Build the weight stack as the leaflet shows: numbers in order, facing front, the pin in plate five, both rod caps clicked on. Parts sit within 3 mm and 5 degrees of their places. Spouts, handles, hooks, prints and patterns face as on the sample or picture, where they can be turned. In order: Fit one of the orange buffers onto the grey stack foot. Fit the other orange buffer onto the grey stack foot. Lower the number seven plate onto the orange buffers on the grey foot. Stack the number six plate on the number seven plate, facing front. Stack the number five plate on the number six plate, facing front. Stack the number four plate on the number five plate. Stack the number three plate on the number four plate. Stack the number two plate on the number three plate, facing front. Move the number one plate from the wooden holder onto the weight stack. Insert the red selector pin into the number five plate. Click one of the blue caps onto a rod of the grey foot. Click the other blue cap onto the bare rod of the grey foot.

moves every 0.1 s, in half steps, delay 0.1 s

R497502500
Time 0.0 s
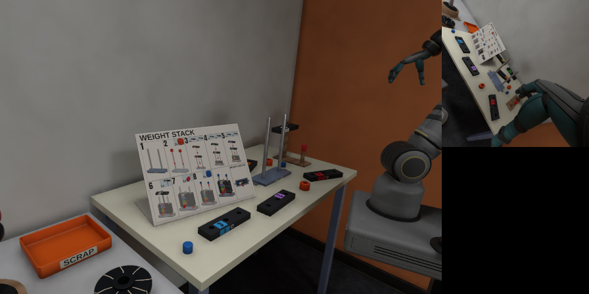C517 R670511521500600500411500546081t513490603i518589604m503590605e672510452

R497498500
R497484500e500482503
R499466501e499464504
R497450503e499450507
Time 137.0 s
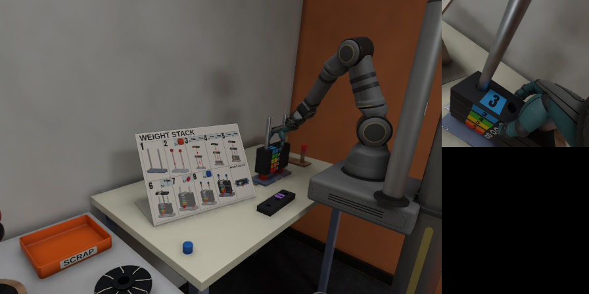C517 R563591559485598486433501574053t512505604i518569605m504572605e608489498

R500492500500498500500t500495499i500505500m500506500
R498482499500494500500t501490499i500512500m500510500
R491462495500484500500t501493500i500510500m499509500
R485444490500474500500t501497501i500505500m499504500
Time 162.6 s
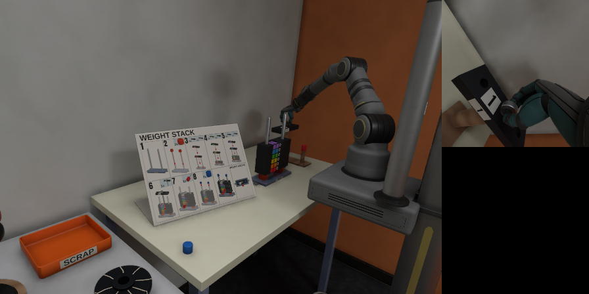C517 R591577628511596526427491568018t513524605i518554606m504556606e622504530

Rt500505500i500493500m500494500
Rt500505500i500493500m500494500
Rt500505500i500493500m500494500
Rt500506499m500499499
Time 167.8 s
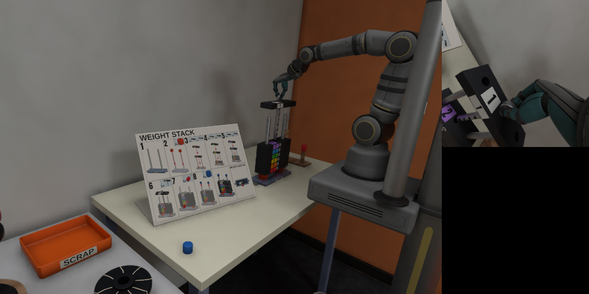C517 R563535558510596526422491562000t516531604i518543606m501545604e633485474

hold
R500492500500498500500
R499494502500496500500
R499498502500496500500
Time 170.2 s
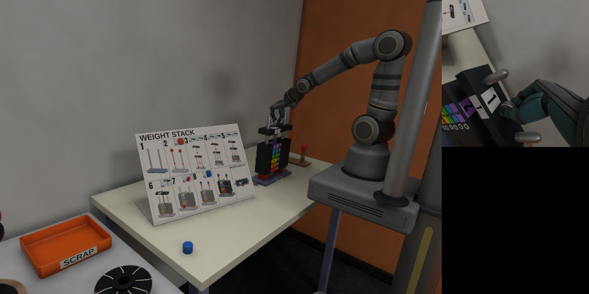C517 R563564559510596526420492560000t516531604i518543606m501545604e628484481

R500544500
R499540497
R497532496
R497522496
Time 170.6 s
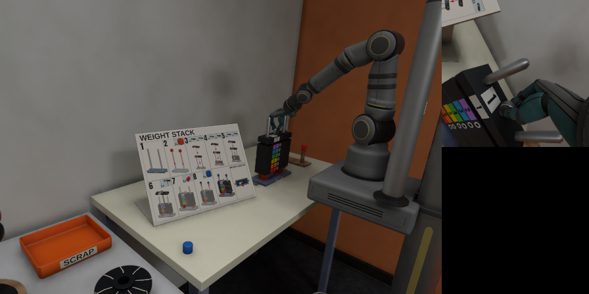C517 R563572559510596526420492560000t516532604i518543606m501545604e624484485

R496512498
hold
hold
hold
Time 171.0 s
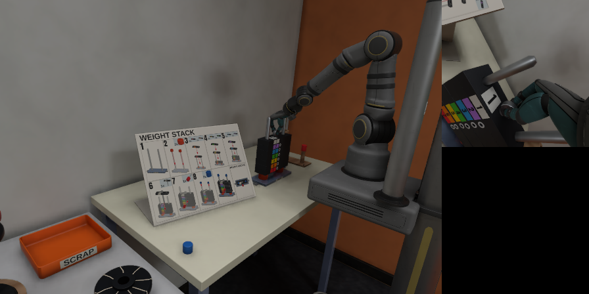C517 R563574559510596526420492560000t516532604i518543606m501545605e623484486

hold
R498512499t502529485i497479489m503490495
R498510499t500511496i499493497m501497498
R500508500t500499500i500501500m500501500
Rt500499500i500502500
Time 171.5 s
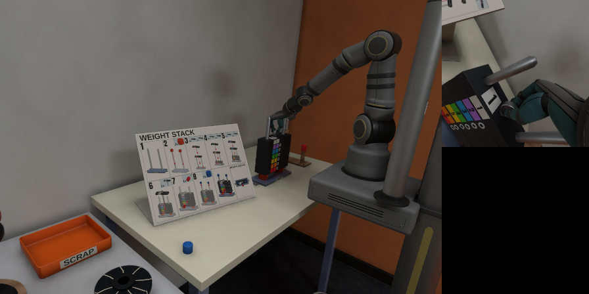C517 R563574559510596526420492560000t516531604i518543606m501545605e623484486

R500506500t500498500i500502500m499502500
R500502500t500497500i500502500m499502500
R501492503501502498500t500494500i500507500m500506500
R503476506t498488500i500516499m500510500
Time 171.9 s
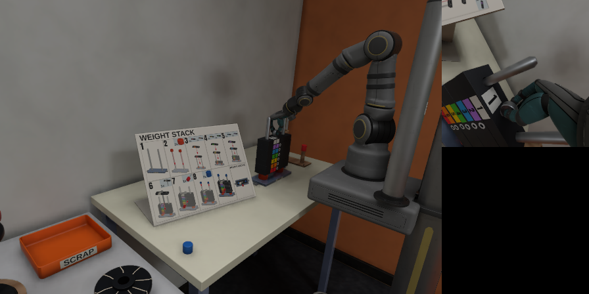C517 R563574559509596526420491560005t516529604i518546606m500548605e623484486

R511446513506506494500t498485500i500517499m502514500
R520420522507512490500t497482499i500517499m501516500
R535406537513520484500t498490500i500510500m502511500
R550414551516526479500t499496500m502506500
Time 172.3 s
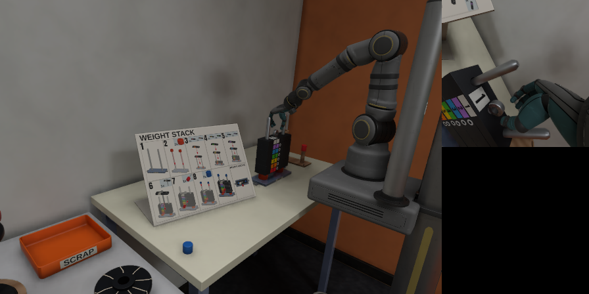C517 R565565561513595529422492562035t514515604i518563605m501562605e626484481

R564442570518528475500
R573476584519530474500t500501500
R578512591516528474500
R578540591515526476500
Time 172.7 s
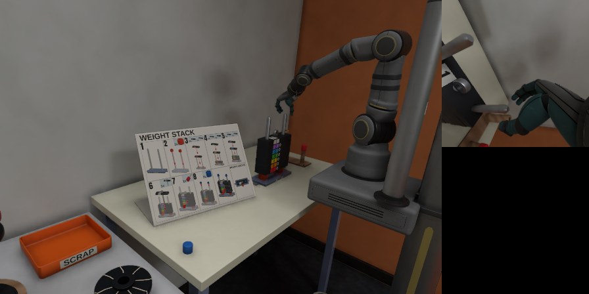C517 R576553572531589534433496574045t513510604i518568605m503568605e625484480

R577562589510520481500
R574576582508516484500
R571586576508514486500
R569592571507512488500
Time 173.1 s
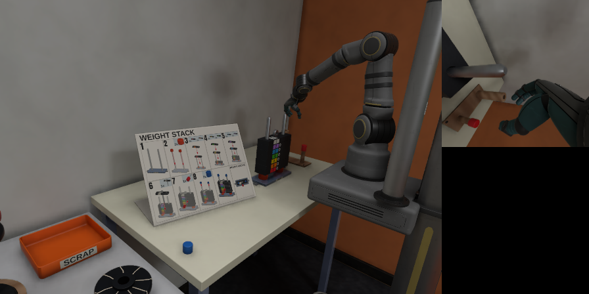C517 R591561588548581534443498582044t513511604i518568605m503568605e623485494

R565598566505510491500
R565602562502508492500e505538593
R559604556502506492500
R552600548503504495500
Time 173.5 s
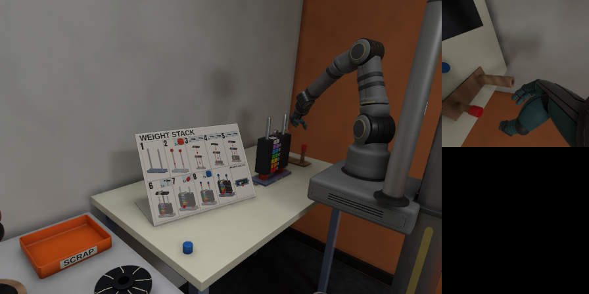C517 R603577600555576533449499586044t513511604i518568605m503568605e622490511

R534584534502502496500
R519562519501502498500
R507536508
hold
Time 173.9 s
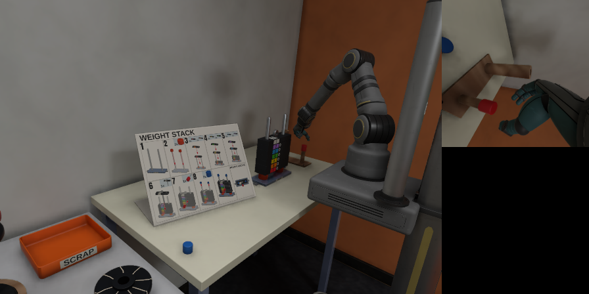C517 R611592607558574532452500588044t513511604i518568605m503568605e623498524

hold
hold
R502514501
R503526499
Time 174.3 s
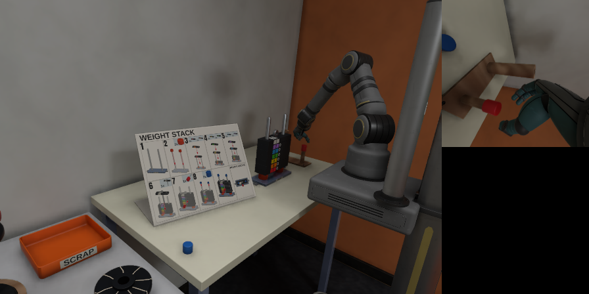C517 R611594607559574532452500588044t513511604i518568605m503568605e623499525

R503540499500498500500
R500544500
R500542500
R500534500
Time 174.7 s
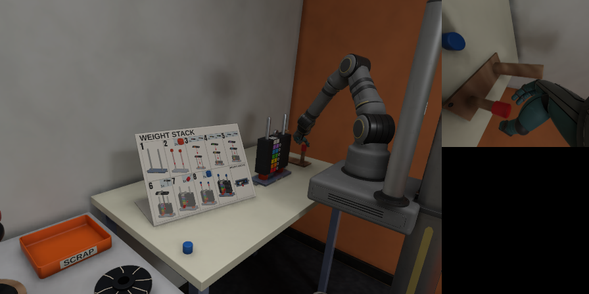C517 R611601607558574533451500587044t513511604i518568605m503568605e623502528

R500520500
hold
R500504500
hold
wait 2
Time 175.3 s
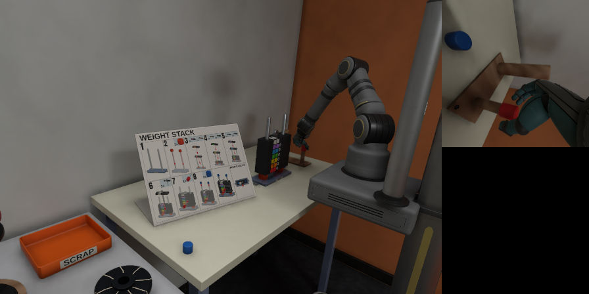C517 R611604607558574533451500587044t513511604i518568605m503568605e623504531

Rt501507500i500494500m500493500
Rt501511500i500489501m500489501
Ri500489501m500489501
Ri500489500m500489500
Ri500492499
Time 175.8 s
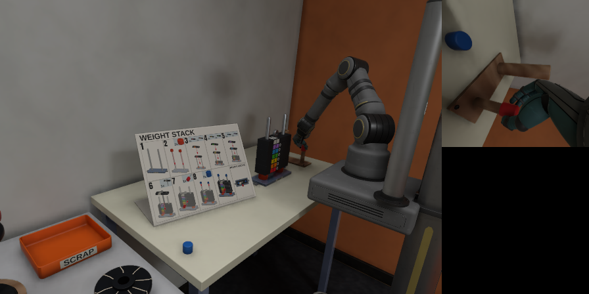C517 R611604607558574533451500587025t514520604i518558606m503557606e623504531

Rt500502500
Rt501505500i499493499m500494499
Rt501508499i499491498m501493498
Rt501511499i499490498m501492498
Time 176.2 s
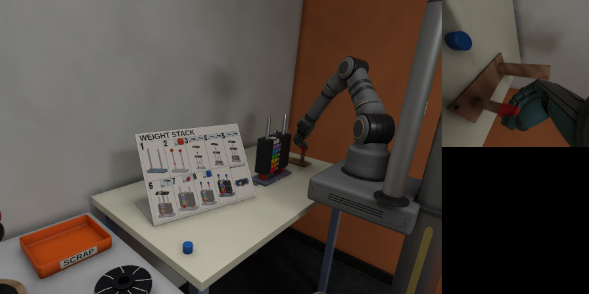C517 R611604607558574533451500587021t514518605i518552606m503552606e623504531

Rt501514498i499490497m501493497
Rt501517496m500493496
Rt501520495i499491496m500494496
hold
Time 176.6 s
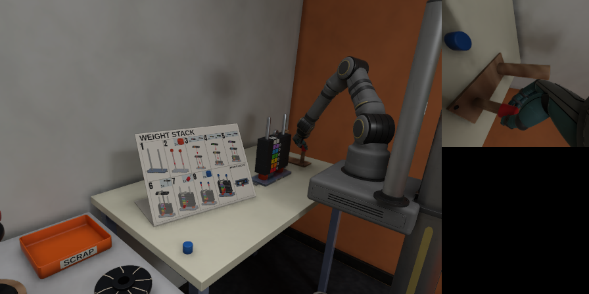C517 R611604607558574533451500587019t514519606i517551606m504551605e623504531

hold
hold
R499490502
R499476502
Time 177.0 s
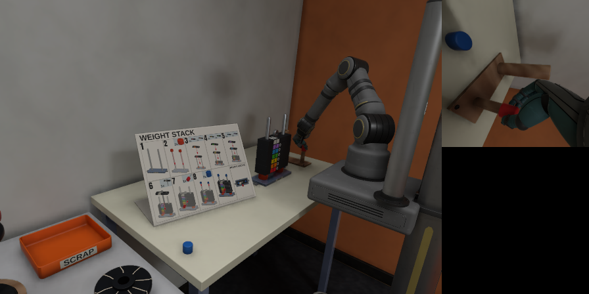C517 R611604607558574533451500587019t513519605i517552605m504552605e623504531

R499448502
R499424502500502500500
R501412498497506505500
R506418494494514511500t499503499i501499500m500499500
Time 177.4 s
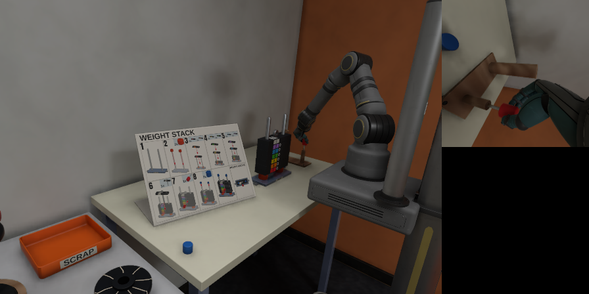C517 R611593607558574532452500588019t513519605i517552605m504552605e623500526

R509440487490522519500t499506498i502499500
R513464484487526525500t499508497i502498500
R514482482487530529500t500511495i501496499m500497499
R515490481487530529500t501513496i500494499m500495499
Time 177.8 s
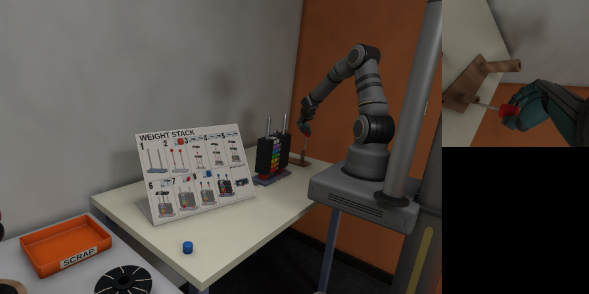C517 R613583604552583520463501593021t512520604i519553606m503553606e624493517

R515492481485532528500t501514496i498493498m500493498
R515492481484530530500
R517494482484530530500
R517494480484532530500
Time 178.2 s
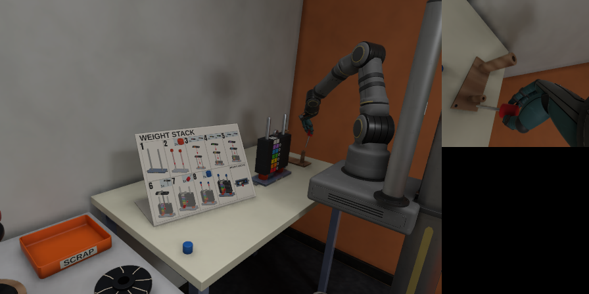C517 R615581600538592503482504598019t513521603i518553606m503553607e627491514

R516496479485532528500
R515496481485532528500
R515498481485530528500
R515498481484530530500
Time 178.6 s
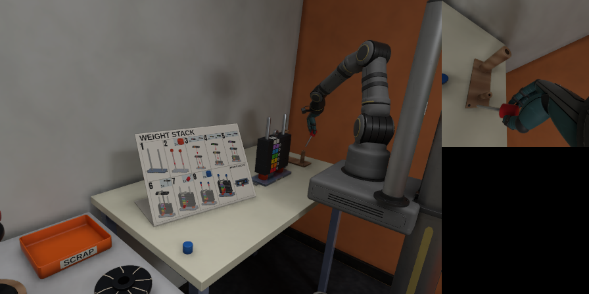C517 R618580596520597489500511599020t512521603i518553606m503553607e630490512

R512500482484530530500
R509504480486532531500
R509512475485532528500
R508520468485532528500
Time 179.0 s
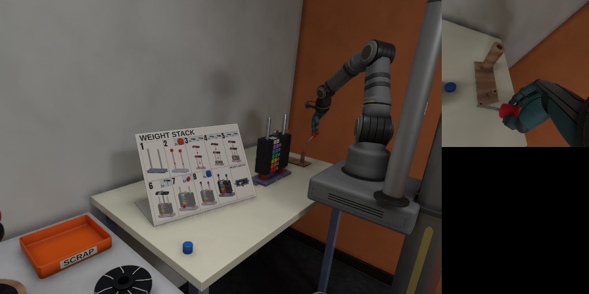C517 R619580592498598478516522596020t512521603i518553606m503553607e633490511

R511524463484530530500e524498490
R511526458484530530500
R514526457484530530500
R512526456485530528500
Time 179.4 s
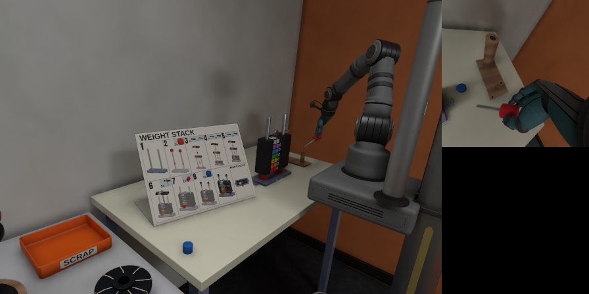C517 R620584585475592471529535589020t512521603i518553606m503553607e637490509

R512528456485530528500
R513528455485530528500
R515528456485532528500
R515528454485532528500
